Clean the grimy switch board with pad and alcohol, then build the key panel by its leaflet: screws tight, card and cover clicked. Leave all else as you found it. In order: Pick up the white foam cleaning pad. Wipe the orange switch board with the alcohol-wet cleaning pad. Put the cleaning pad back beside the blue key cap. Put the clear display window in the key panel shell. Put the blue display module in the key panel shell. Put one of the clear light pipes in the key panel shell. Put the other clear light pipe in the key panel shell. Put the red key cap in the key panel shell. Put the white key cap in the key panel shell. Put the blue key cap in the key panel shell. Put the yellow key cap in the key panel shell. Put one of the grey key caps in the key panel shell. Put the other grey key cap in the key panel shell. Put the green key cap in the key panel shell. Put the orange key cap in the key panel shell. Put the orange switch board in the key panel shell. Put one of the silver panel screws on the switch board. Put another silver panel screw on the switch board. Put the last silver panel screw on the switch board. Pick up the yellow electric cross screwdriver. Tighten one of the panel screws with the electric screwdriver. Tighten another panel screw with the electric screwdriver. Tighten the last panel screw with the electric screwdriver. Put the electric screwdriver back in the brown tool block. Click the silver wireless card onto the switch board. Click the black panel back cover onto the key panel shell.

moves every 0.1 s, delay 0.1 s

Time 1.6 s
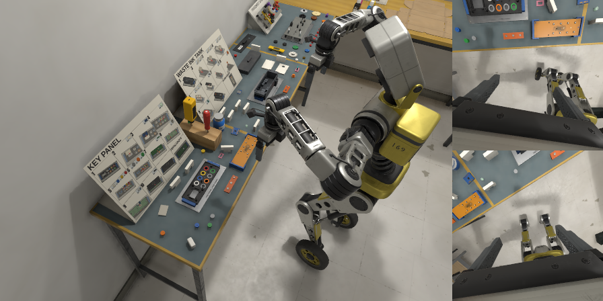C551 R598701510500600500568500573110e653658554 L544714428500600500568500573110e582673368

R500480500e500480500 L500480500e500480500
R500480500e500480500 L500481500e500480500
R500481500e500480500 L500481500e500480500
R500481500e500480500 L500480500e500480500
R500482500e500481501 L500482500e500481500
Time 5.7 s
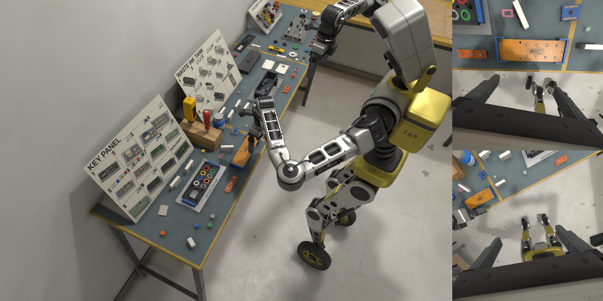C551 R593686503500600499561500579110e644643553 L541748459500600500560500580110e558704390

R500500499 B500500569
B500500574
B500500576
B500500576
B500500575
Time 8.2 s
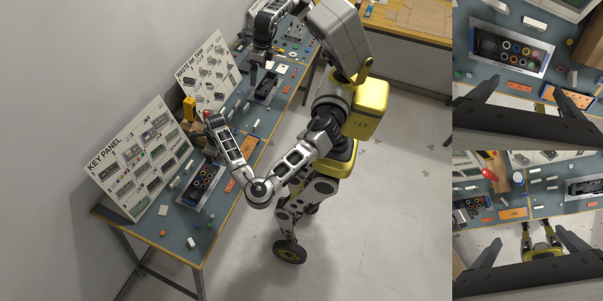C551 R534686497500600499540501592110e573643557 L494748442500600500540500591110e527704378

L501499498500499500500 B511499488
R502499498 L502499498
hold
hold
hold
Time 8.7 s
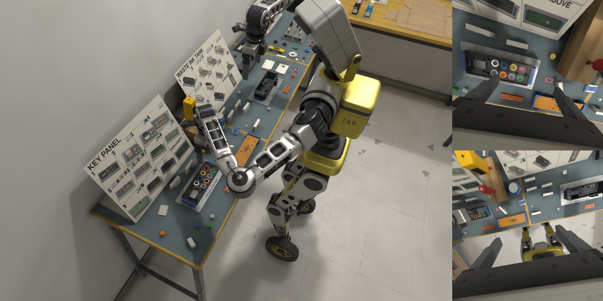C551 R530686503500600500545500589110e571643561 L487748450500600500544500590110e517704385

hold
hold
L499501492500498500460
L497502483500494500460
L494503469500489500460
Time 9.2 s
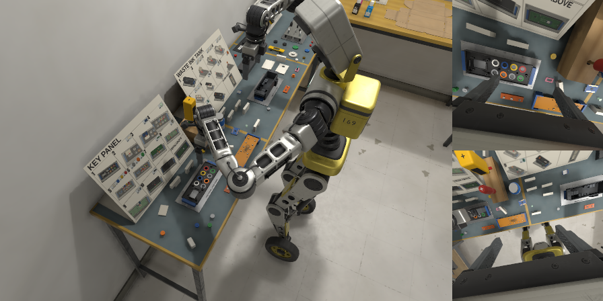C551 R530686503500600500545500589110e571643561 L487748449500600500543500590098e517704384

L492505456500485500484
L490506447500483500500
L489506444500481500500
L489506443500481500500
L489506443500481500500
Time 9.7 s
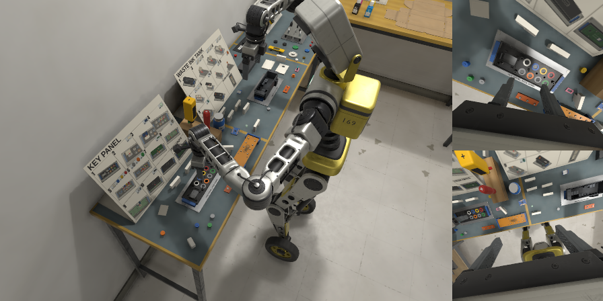C551 R530686503500600500545500589110e571643561 L481751422500600500513500599054e531691368

L489506443500481500500
L489507443500480500500
L489507443500480500500
L489506443499481500500
L490506443499481500500
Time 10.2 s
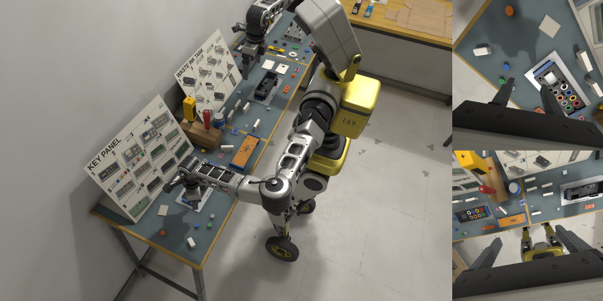C551 R530686503500600499545500589110e571643561 L475755390501600501476500597054e539682362

L490506445500482501500
L491506451500484501500
L492504459499486500500
L495503472499490500500
L497502483500494500500
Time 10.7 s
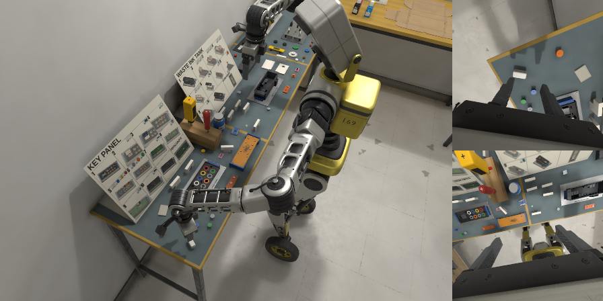C551 R530686503500600500545500589110e571643561 L470758364500600500448500585054e539682363

L499502493
hold
L500500500499500500500
hold
hold
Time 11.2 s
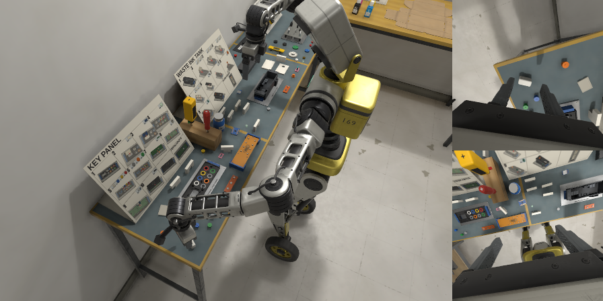C551 R530686503500600500545500589110e571643561 L470758361500600500445500583054e539683363

L505502503500501500500
L511506506500502500500
L512515506500502500500
L509522505500502500500
L504525503
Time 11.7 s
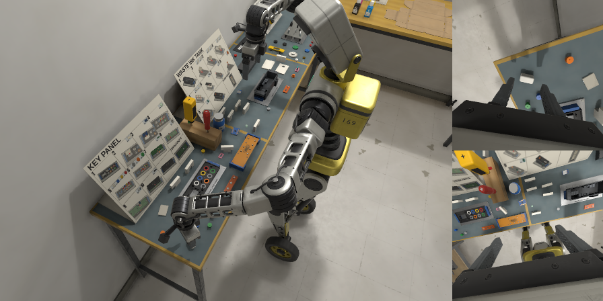C551 R530686503500600500545500589110e571643561 L474763363500600500447500585054e540681362

L501522501
L500517500
L501512500
L500506500
hold
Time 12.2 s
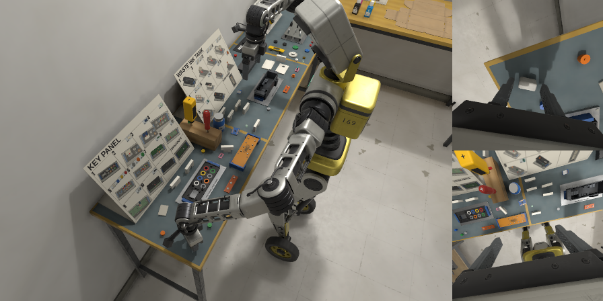C551 R530686503500600500545500589110e571643561 L474772364500600500448500585054e538684363

hold
L500499500500500500493
hold
L500500500500500500493
hold
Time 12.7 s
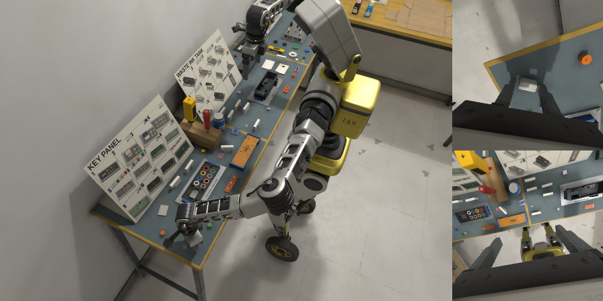C551 R530686503500600500545500589110e571643561 L474772364500600500448500585039e538684363

L500500500500500500493
hold
L500500500500500500493
hold
L500500500500500500493
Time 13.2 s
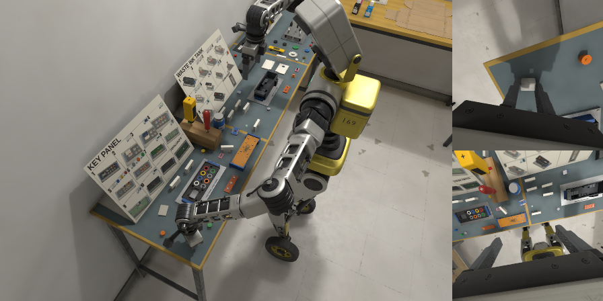C551 R530686503500600500545500589110e571643561 L474772364500600500448500585029e538684363

hold
L500501500500500500493
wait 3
L500500500500500500493
R501501503 L500496500500500500504
R504504509 L500488500
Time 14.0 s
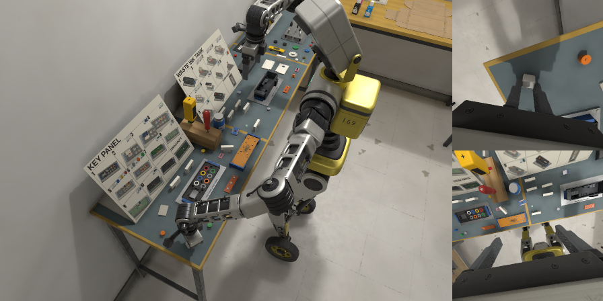C551 R530686503500600500545500589110e571643562 L474772364500600500448500585023e539684363

R508508520 L501476501500500500504
R512513534 L503465503
R516517543 L511458509500504500500e518476494
R518519548 L523455518500511500500e527468493
R519519549 L532458526500516500500
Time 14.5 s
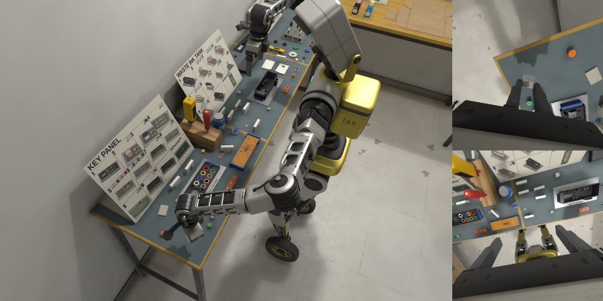C551 R536693519500600499545501589110e581649578 L478755367499600500452500588023e547672360

R520519549e535517535 L533464533501517499500
R519520549e538518531 L528472542501517499500
R518519549e539520528 L521482549500517499500
R517518546 L515490556500517499500
R515515539 L511497561501517499500
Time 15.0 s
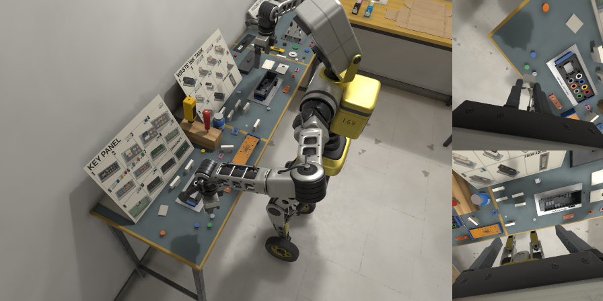C551 R546702543500600499545501589110e598658593 L492740385499600499478501598023e555663359

R511512529 L509500563501517500500
R507508518 L509501564501517500500
R504504510 L509501563500517500500
R501501504 L508501563500517500500
L508500563501517500500
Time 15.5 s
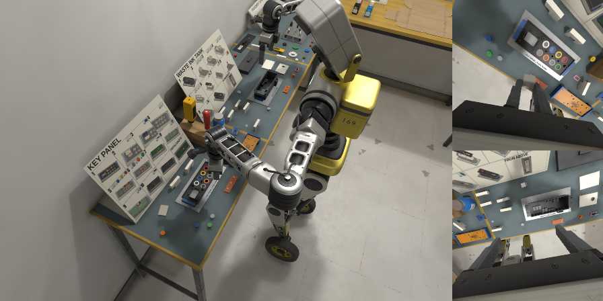C551 R552708557500600499545501589110e610665599 L498739423500600499514501599023e536686364

L508500564501516500500e452559545
L508500564500516500500e454543553
L509500565500517500500e457521555
L509501565500517499500e460501555
L509500564501517500500e465489556
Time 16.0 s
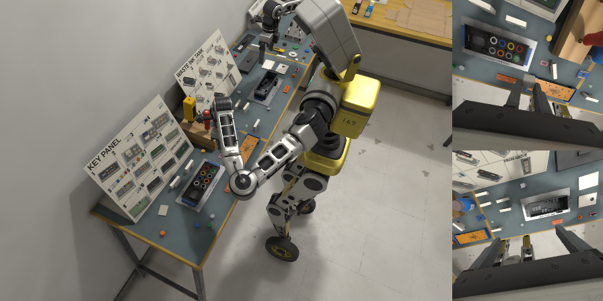C551 R551708557500600500545500589110e610665599 L502739454500600500541500591023e516704386

L508500563501517500500e471483555
L507500562501517500500e478487557
L502500561501517500500e485494558
L494501560501517499500e491498558
L484501555501516499500e496498551
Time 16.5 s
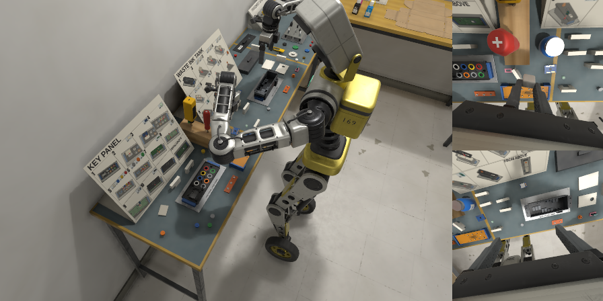C551 R551708557500600500545500589110e610665599 L506739488499600499568501574023e502699418

L477501547501514500500e499494543
L477501535501511500500
L483501522501507500500
L490501511502504500500
L495501504
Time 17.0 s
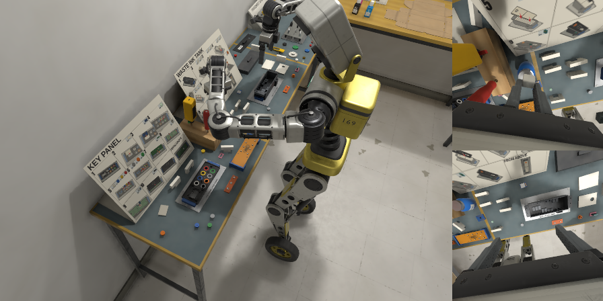C551 R551708558500600500545500589110e610665599 L497739510500600499583501556023e501696440

hold
hold
hold
hold
L503506495
L506513490
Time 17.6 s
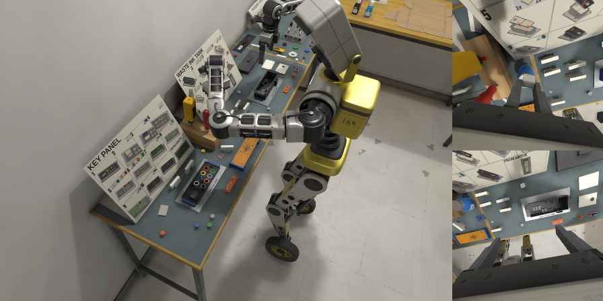C551 R551708557500600500545500589110e610665599 L496740511500600501584500555023e501697439

L506521489
L505525492499500500500
L503521495
L502513499
L500506500
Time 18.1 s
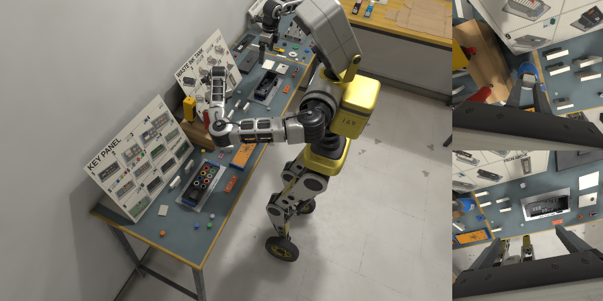C551 R552708557500600500545500589110e610665599 L498750507500600500584500555023e502702436

L500506500
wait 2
L500498500
L502489498500499499500
L511477488500495500500
L522473475500490500500
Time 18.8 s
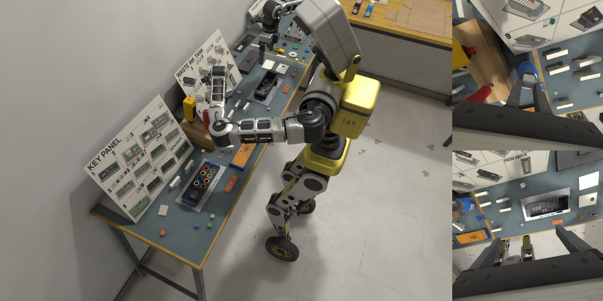C551 R551708558500600500545500589110e610665599 L499747506500600500583500556023e501700434

L531481464500485500500e498490466
L536494458500482500500e500489461
L535512459499481499500e504501462
L532526463499482499500e508513468
L528533469500483499500e510517470
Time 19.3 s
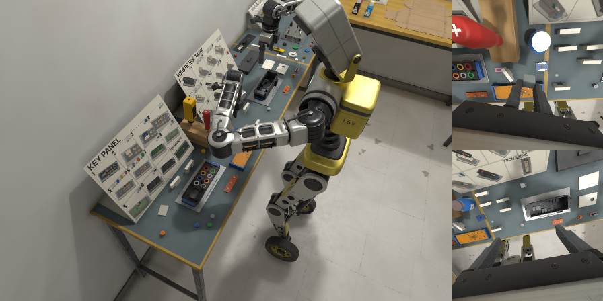C551 R552708557500600500545500589110e610665599 L516744486499600500562500578023e502700415

L524532473500485499500e510514474
L517524481500490499500
L510515489500494500500
L505507495
hold
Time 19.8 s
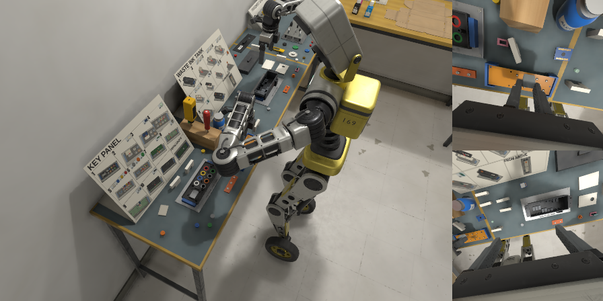C551 R551708557500600500545500589110e610665599 L525756476500600500546500589023e506705406

hold
L499500500
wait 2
L500500500
hold
L501501499
L502503496
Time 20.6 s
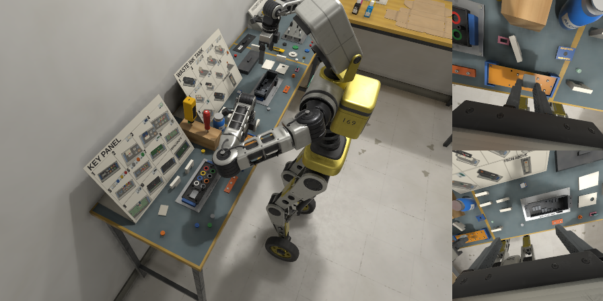C551 R551708557500600500545500589110e610665599 L525757475500600500545500589023e506705406

L504506492
L506511487500499500500
L507517485
L504520490
L501519496
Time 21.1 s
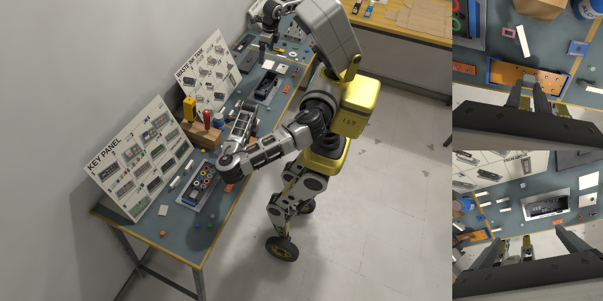C551 R551708557500600500545500589110e610665599 L528764470500600500545500589023e509707400

L500514499
L501508501
L504504507
L507504514
L509504518
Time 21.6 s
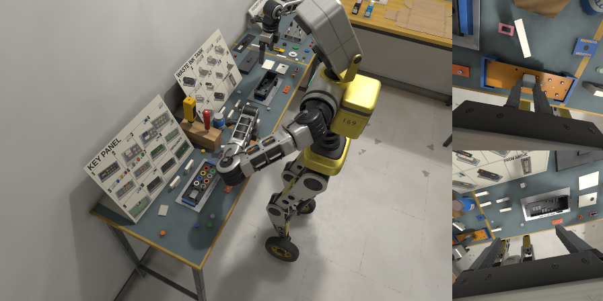C551 R551708557500600500545500589110e610665599 L529767471499600499544502590024e509710403

L510504520
L506504513
L497503494
L492503484
L492503483
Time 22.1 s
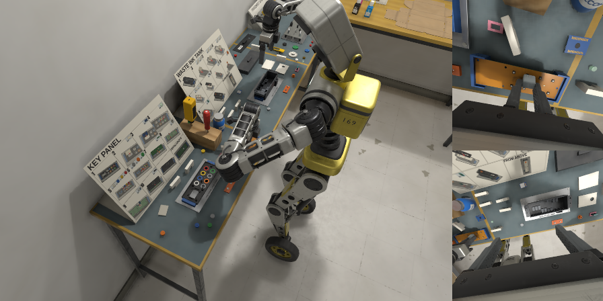C551 R552708558500600500545500589110e610665599 L530767474500600501545499589023e508711405

L498503495
L504503507
L508503515
L508503516
L503502505e498499506
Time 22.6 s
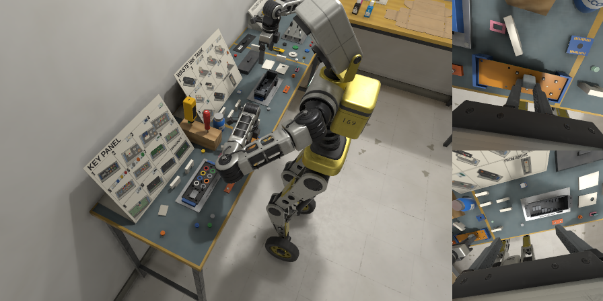C551 R551708557500600500545500589110e610665599 L530768474500600500544500590024e509711405

L496502492
L492502484
L492502484
L498503495
L504503508
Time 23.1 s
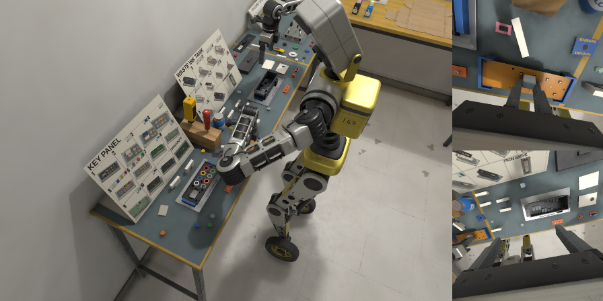C551 R552708557500600500545500589110e610665599 L529768471500600501545500589023e509709401

L508502516
L508502516
L502502504
L496502491
L492502484
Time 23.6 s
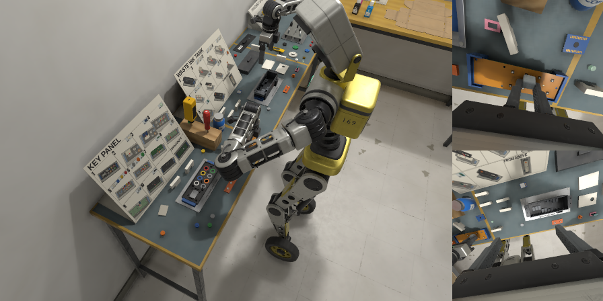C551 R552708558500600500545500589110e610665599 L531768475500600500545500589023e508711407

L492503484
L498502495
L504503507
L507503515
L508503517
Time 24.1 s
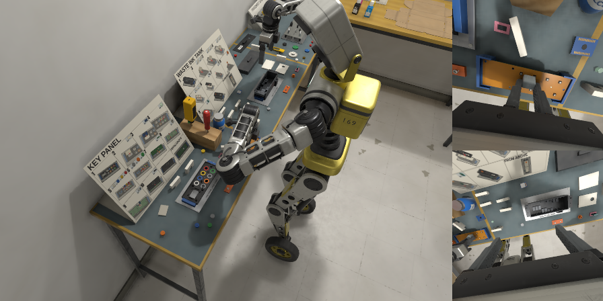C551 R551708557500600500545500589110e610665599 L530768472499600499544501590023e509710403

L502503505
L496502492
L492502484
L492502484
L498502496
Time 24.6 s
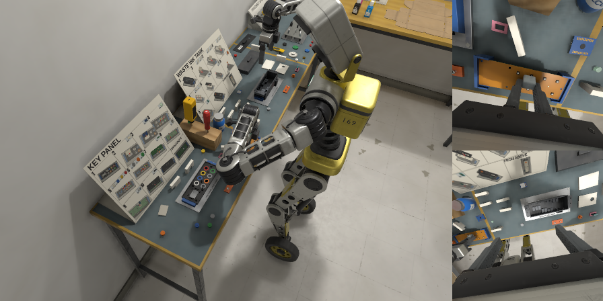C551 R551708557500600500545500589110e610665599 L529768471500600501545499589023e510710400

L504502509
L508502517e493505521
L508502516
L502502504
L495502491
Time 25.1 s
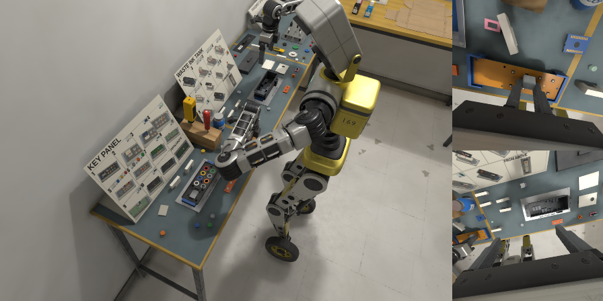C551 R551708557500600500545500589110e610665599 L531768476500600500545500589023e508712407

L492502483
L492502483
L494502489
hold
hold
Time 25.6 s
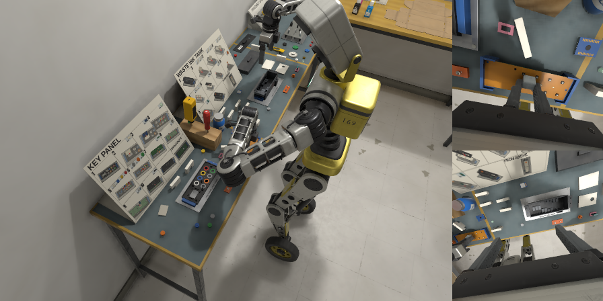C551 R552708557500600500545500589110e610665599 L528768470500600500545500589023e510709400

L499502499
L500502500
L502502506
L506502513
L508503517
L508502516
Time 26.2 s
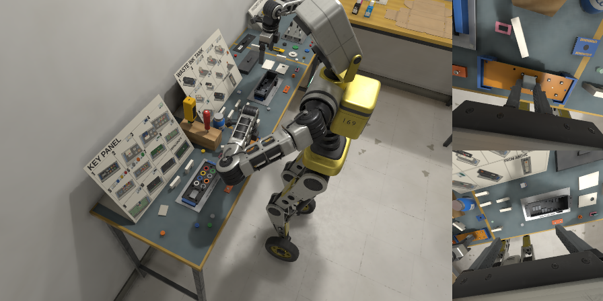C551 R551708557500600500545500589110e610665599 L530768473500600500544500590023e508711405

L502502505
L496502491
L492502483
L492502484
L498502496
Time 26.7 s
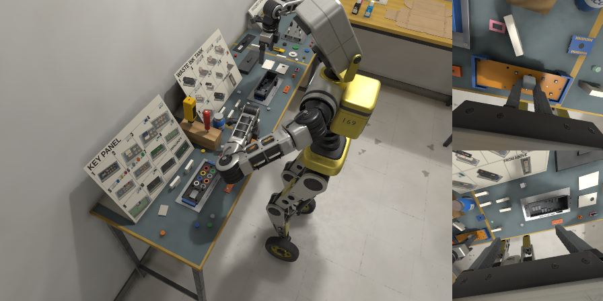C551 R552708557500600500545500589110e610665599 L529768471500600501545499589023e510710401

L504502509
L508502516
L508502516
L502502505
L495502492
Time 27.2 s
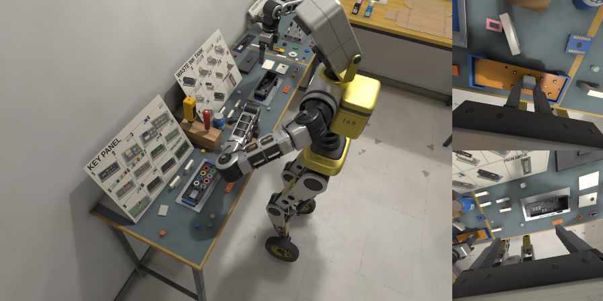C551 R551708557500600500545500589110e610665599 L531769476500600500545500589023e508712407

L491502483e504490481
L492502484
L498502496
L504502508
L508502516
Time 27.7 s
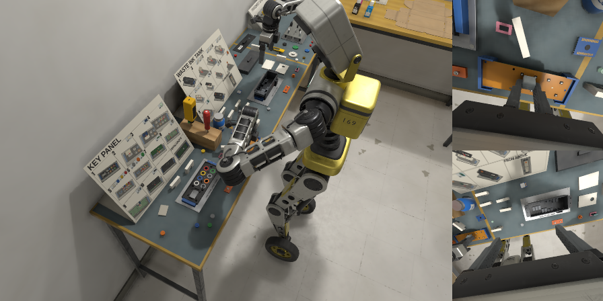C551 R552708557500600500545500589110e610665599 L529769471500600500545500590023e509710403

L508502517
L505502511
hold
hold
hold
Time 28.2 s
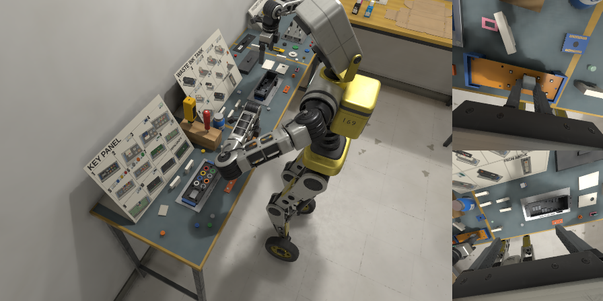C551 R551708557500600500545500589110e610665599 L531769476500600500544500590023e508712408

L501495501
L500486501
L495476500
L490472499
L486478497
L485488497
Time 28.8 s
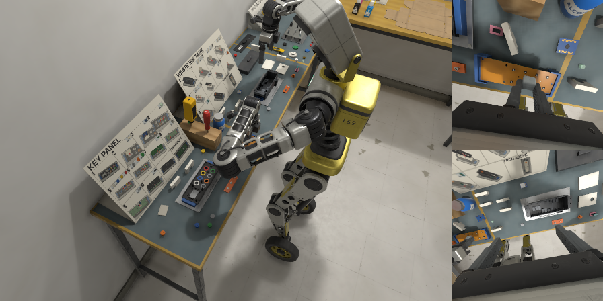C551 R551708557500600500545500589110e610665599 L530760476500600500545500589023e506708408

L490496498
hold
hold
L500500500
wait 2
L496500492500498500500
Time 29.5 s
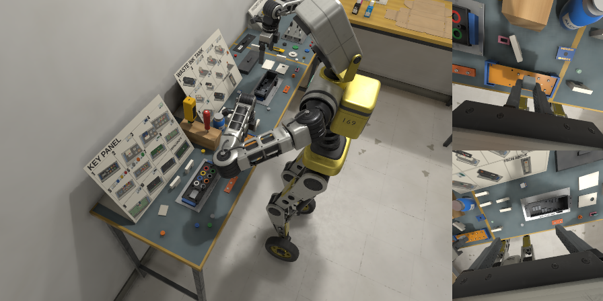C551 R551708557500600500545500589110e610665599 L525757475500600500545500589023e506706406

L492500481500495500500
L485501466500491500500
L479502454500488500500
L476502445500486500500
L475502443500485500500
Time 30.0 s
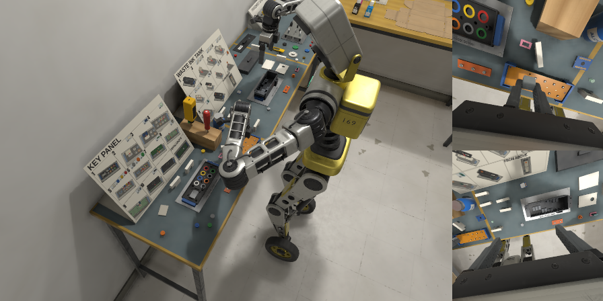C551 R551708557500600500545500589110e610665599 L518757459500600500531500595023e516699383

L474502442499484500500
L473502442499484500500
L474502442500484500500
L474502442500485500500
L474501442500485500500
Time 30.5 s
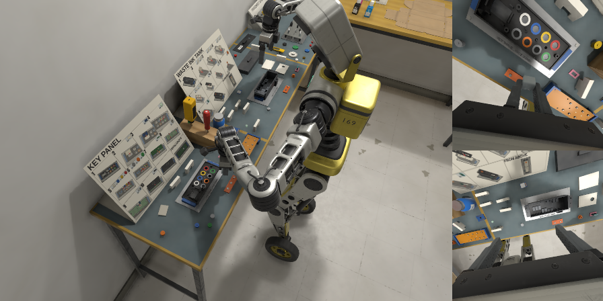C551 R551708557500600500545500589110e610665599 L505758430500600500504500600023e533688366

L474501442499484500500
L474502442499484500500e518491491
L474502442500484501500
L473501443500485501500
L474502442499485500500
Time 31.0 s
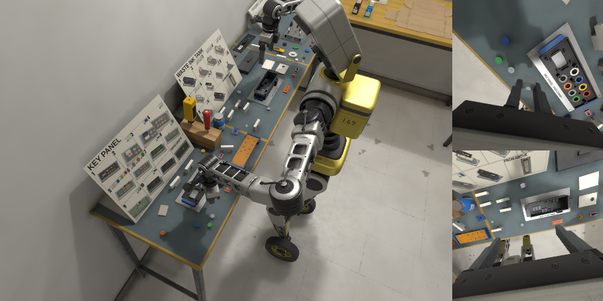C551 R551708557500600500545500589110e610665599 L488759395500600500471500596023e546680359

L474502442499484500500
L475503444499485500500
L479509454500488501500
L485517466500491501500
L492525481499495500500
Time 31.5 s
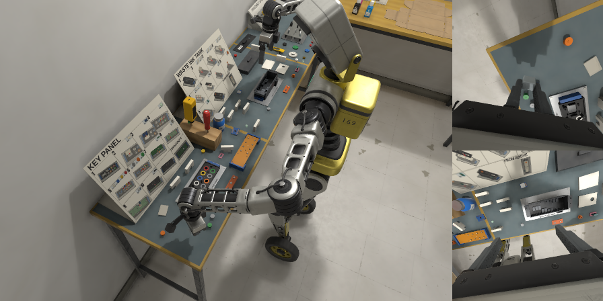C551 R551708557500600500545500589110e610665599 L476762367500600501448499585023e542683361

L497529494
L500523500
L501514501
L500506500
hold
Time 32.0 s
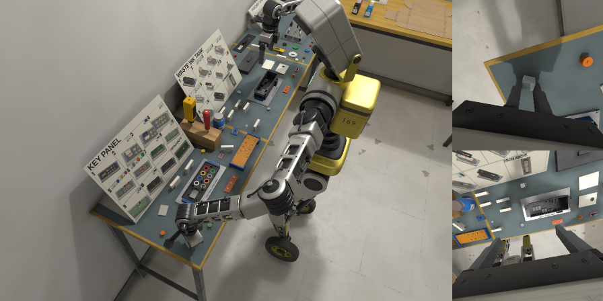C551 R551708557500600500545500589110e610665599 L474773364500600500445500584023e538686363

hold
hold
hold
L500500501500500500521
hold
L500500500
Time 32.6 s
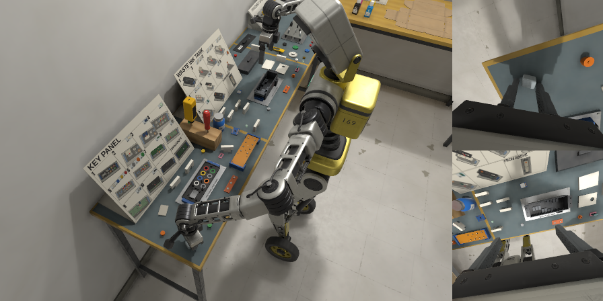C551 R551708557500600500545500589110e610665599 L474773364500600500445500584044e538686363

hold
L500499499
L500492500
L500484501
L498475502500499500500
L493470506500496500500
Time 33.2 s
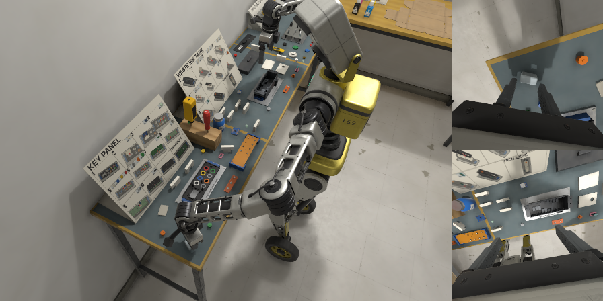C551 R551708557500600500545500589110e610665599 L474767364500600500445500583044e540684362

L479476519500484500500
L464487533500471500505
L456494540500464500500
L455496541500464500500e458517531
L460496538500467500500
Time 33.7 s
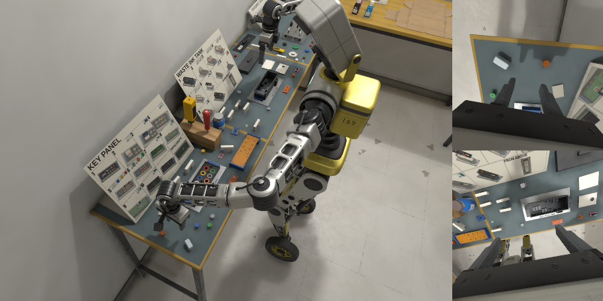C551 R551708557500600500545500589110e610665599 L458759379500600500415500552049e531689368

L465495532500472500500
L476498522500480500500
L485499514500488501500
L493499506499495501500
hold
